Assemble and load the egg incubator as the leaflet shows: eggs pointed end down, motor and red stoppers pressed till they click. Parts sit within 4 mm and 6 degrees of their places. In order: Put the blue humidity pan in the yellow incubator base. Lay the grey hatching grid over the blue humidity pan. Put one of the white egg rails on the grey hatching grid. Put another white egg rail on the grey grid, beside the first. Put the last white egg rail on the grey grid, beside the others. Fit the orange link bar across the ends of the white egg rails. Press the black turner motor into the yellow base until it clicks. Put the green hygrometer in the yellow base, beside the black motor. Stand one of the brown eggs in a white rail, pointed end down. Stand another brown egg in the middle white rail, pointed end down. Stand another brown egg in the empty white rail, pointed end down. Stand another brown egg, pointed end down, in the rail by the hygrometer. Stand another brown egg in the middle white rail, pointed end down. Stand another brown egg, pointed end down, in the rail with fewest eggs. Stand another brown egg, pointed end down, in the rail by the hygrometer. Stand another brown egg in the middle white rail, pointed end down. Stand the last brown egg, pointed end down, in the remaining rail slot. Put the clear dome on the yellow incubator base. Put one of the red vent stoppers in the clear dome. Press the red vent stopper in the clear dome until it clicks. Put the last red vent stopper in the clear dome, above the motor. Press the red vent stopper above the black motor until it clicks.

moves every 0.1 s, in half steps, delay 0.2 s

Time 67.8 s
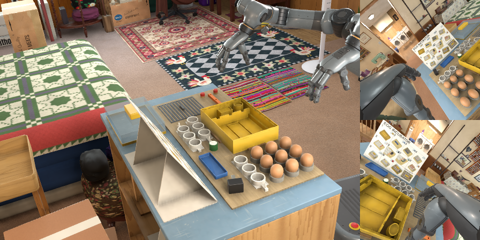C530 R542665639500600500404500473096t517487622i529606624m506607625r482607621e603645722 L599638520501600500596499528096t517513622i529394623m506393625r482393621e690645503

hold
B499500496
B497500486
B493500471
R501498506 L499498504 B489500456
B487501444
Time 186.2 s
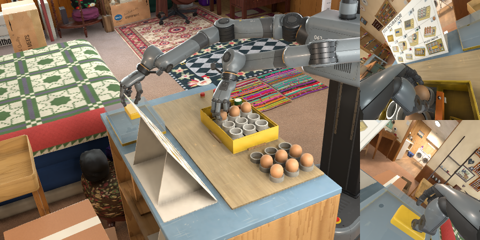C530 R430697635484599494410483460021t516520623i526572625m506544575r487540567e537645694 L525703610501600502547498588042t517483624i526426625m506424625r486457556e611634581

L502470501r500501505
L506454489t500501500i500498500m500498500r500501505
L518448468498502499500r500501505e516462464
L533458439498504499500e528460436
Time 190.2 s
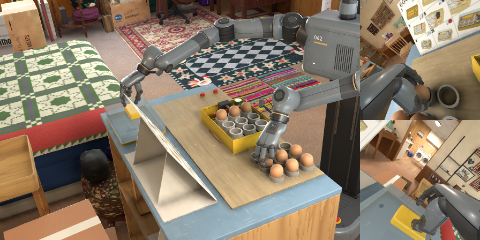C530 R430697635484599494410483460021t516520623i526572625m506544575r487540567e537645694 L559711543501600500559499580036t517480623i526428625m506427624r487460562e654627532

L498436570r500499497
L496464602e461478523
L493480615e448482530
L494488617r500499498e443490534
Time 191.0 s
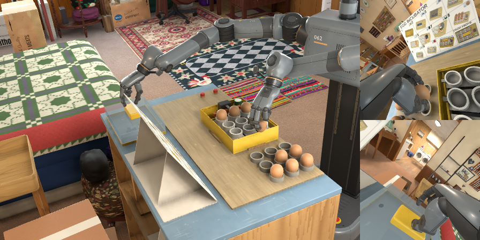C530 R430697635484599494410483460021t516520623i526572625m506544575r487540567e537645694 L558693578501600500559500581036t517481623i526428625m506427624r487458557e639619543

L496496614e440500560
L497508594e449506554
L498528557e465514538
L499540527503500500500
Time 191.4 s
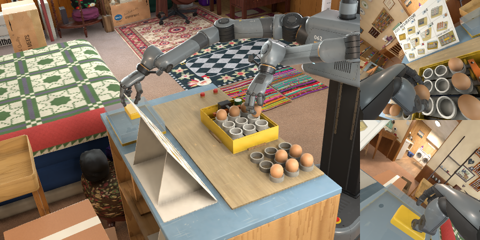C530 R430697635484599494410483460021t516520623i526572625m506544575r487540567e537645694 L557692603501600500559499581036t517481623i526428625m506427624r487458556e626619556

L499540507
L501528498
L501512498
hold
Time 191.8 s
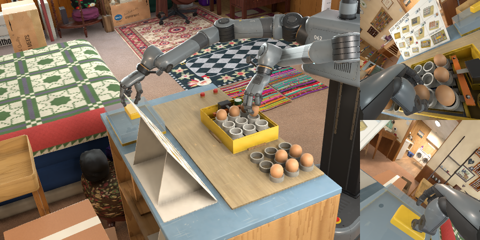C530 R430697635484599494410483460021t516520623i526572625m506544575r487540567e537645694 L557701609502600501559498581036t517481623i526428625m506427624r487458556e623623558

L502500501
hold
L500502500
L502508501
L502510501t500495499i500503499m500503499
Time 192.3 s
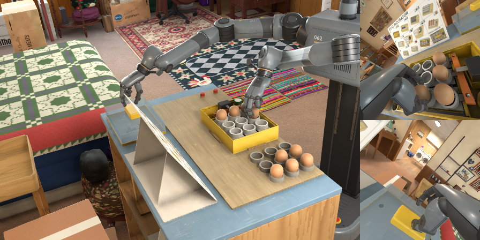C530 R430697635484599494410483460021t516520623i526572625m506544575r487540567e537645694 L557701608501600501559498581036t517481623i526428625m506427624r487458556e623623558

L502506501t499500500i500501500m500501500
L500502500t500501500i500499500m500499500
Lt500501500i500498500m500498500
L500500500t501502500i500497500m500497500
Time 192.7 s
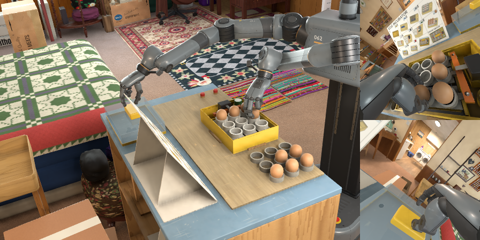C530 R430697635484599494410483460021t516520623i526572625m506544575r487540567e537645694 L557703609501600501559498581038t516482623i526428625m506427625r487458556e623624558

Lt500502500i500497500m500497500
Lt500504500i501493500m500495500r500501504
L500498500t500503500r500502506
L500482500r500501508
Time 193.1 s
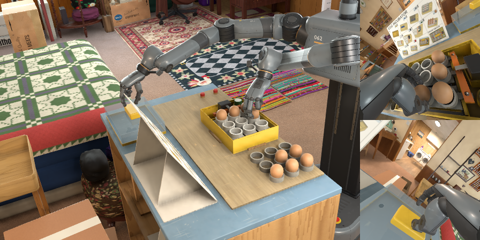C530 R430697635484599494410483460021t516520623i526572625m506544575r487540567e537645694 L557703609501600501559498581043t517484623i526425625m506424625r487458556e623624559

L502462497
L507450478500498500500t500502500i500498500m500498500r500500504
L514450453e536468467
L522464418500494500500i500499500r500500502e554470451
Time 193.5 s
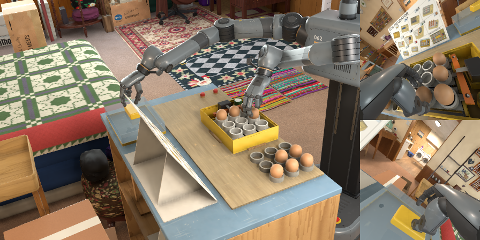C530 R430697635484599494410483460021t516520623i526572625m506544575r487540567e537645694 L557698608501600501559498581050t517486623i527420625m506420625r487459565e625621556

L530488391498492499500r500500501
L534512379498492499500
L534524379499492502500
L534532384499492502500e575508447
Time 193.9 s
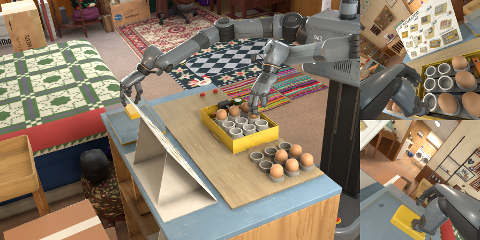C530 R430697635484599494410483460021t516520623i526572625m506544575r487540567e537645694 L562692589501600501555499583053t516488623i527419625m506419625r487460567e639618544

L534532384498492499500e572508458
L533530388498492499500e566512465
L530530398499492502500e562512470
L522526423
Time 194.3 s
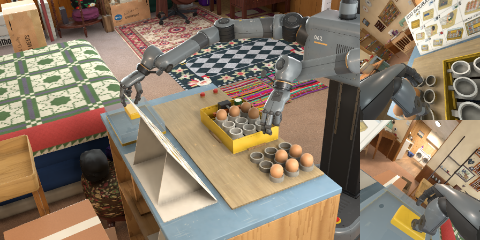C530 R430697635484599494410483460021t516520623i526572625m506544575r487540567e537645694 L569699564501600500550499586053t516488623i527419625m506419625r487460567e654620534

L512520456500498500500
L504510482
L501504496
hold
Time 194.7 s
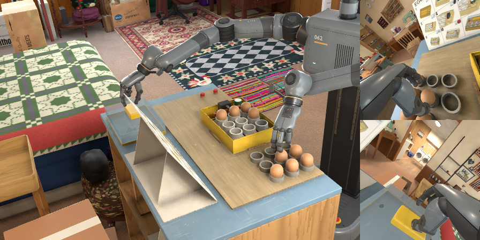C530 R430697635484599494410483460021t516520623i526572625m506544575r487540567e537645693 L573704549501600500548499588053t516488623i527419625m506419625r487460567e661622531

hold
L502512501
L500524503
L499534502
